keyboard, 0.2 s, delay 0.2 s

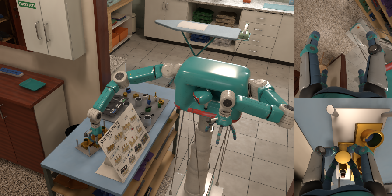R -302 1290 1423, 0 100 -1, -14 1 99, 30, tips 0 -22 123, 22 0 122, 0 22 122, -22 0 123. L 400 957 1125, 0 100 0, -91 0 40, 126, tips 0 73 123, 73 0 123, 0 -73 123, -73 0 123. Base. Camera 1348, 1 55 83, 100 -2 0

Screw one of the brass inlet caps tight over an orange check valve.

R> d1 f1 q2 z2 thumb 0 -10 4 index 13 1 5 middle 0 13 5 ring -15 1 6
